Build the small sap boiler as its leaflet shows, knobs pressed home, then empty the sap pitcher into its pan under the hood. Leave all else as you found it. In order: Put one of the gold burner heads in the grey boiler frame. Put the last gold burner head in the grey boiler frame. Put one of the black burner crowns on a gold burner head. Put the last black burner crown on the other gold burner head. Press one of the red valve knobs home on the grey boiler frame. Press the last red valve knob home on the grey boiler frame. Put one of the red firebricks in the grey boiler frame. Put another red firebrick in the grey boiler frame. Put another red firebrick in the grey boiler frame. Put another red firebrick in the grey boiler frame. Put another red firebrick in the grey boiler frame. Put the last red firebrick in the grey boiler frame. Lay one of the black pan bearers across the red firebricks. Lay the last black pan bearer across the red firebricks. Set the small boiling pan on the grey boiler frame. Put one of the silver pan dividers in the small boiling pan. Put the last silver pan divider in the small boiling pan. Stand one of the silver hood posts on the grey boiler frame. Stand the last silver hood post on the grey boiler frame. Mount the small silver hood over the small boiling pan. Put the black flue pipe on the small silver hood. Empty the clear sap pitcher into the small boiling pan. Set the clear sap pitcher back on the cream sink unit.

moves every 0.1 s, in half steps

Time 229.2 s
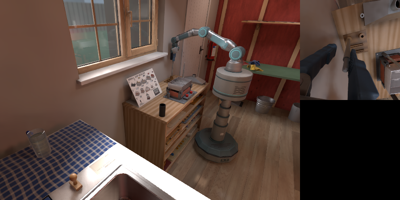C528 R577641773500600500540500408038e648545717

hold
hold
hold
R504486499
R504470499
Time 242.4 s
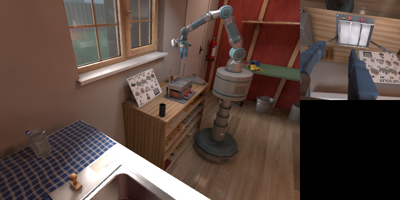C528 R588609676499600500425500434064e672498665

R591560573500540500500
R591560573500540498500
R587560574502540498500
R582560578502540498500
R580562582502540500500
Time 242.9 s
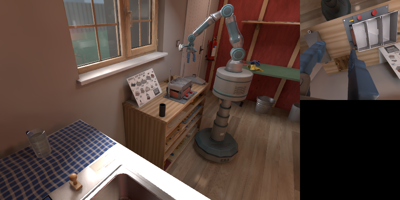C528 R611626696500600500406500467064e678496673

R575562587502540500500
R568564590502542498500
R562564595502542498500
R557564599502542498500
R553564602502544498500
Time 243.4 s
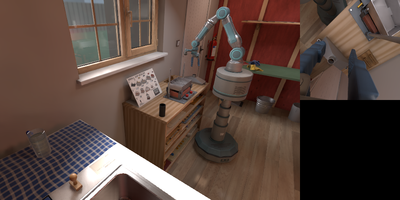C528 R629643721500600499400500506064e675502690

R546564605502544498500
R540564606504542501500
R538564608504542501500
R538562606502542498500
R535560602502538498500
